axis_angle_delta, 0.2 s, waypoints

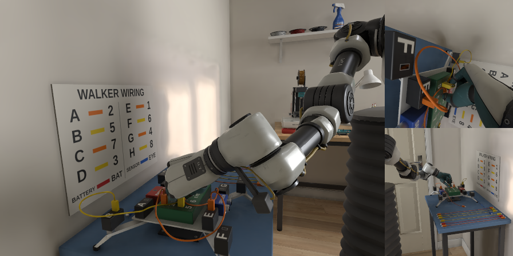R 638 -296 92, -31 -68 -66, 94 -33 -9, 0, tips 14 36 125, 15 59 126, 7 44 67, -10 40 59, -21 39 54. Base. Camera 903 97 324, -60 -78 -16, -79 61 -4

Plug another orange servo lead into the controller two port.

position: 0.0 0.2 0.5; rotation: 0.66 0.28 0.70 0.1; gripper: 0.0; thumb: 0.3 1.9 -0.6; index: 0.4 -1.9 -0.7; middle: 0.0 0.0 -0.2; ring: 0.0 0.1 -0.2; little: 0.0 0.1 -0.1
base: 0.0 0.0 0.0
